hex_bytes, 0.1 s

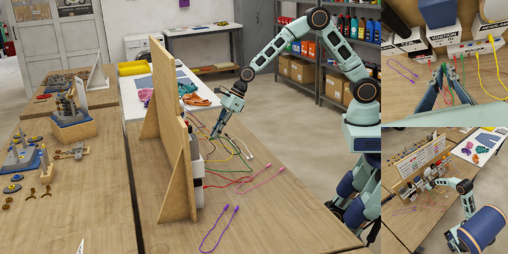R 45 624 1591, -55 82 -18, -30 0 95, 10. Base. Camera 855, -3 34 94, 100 10 0

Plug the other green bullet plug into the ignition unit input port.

84B84D8917CA7F3845FFF800800800
